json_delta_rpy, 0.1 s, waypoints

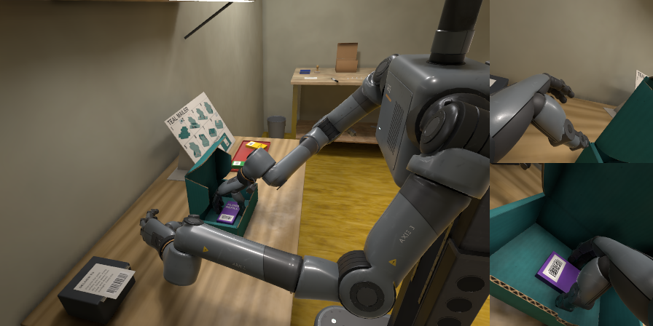R 561 -26 903, 0 0 -100, 100 -7 0, 66, tips 16 5 124, 27 87 124, 6 88 124, -16 88 121. L 681 149 994, 13 -90 -41, -98 -6 -19, 75, tips 17 -1 124, 28 -92 125, 6 -92 124, -17 -93 121. Base. Camera 317 686 1506, 22 -85 -49, -97 -22 -4

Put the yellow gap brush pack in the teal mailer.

{"right": {"position": {"x": 0.0, "y": 0.0, "z": 60.0}, "rotation": {"roll": 0.0, "pitch": 0.0, "yaw": -0.5}, "grip": 0.69, "thumb": {"thumb_x": 0.1, "thumb_y": -0.8, "thumb_z": 0.0}, "index": {"index_x": -0.5, "index_y": 0.3, "index_z": 0.0}, "middle": {"middle_x": 0.0, "middle_y": -0.1, "middle_z": 0.0}, "ring": {"ring_x": -0.4, "ring_y": 0.3, "ring_z": 0.0}}, "left": {"position": {"x": 0.0, "y": -0.6, "z": -0.1}, "rotation": {"roll": 0.3, "pitch": -0.1, "yaw": -0.4}, "thumb": {"thumb_x": 0.1, "thumb_y": 0.2, "thumb_z": 0.0}, "index": {"index_x": 0.1, "index_y": -0.2, "index_z": 0.0}, "middle": {"middle_x": 0.0, "middle_y": 0.8, "middle_z": 0.0}, "ring": {"ring_x": -0.1, "ring_y": 0.2, "ring_z": 0.0}}}
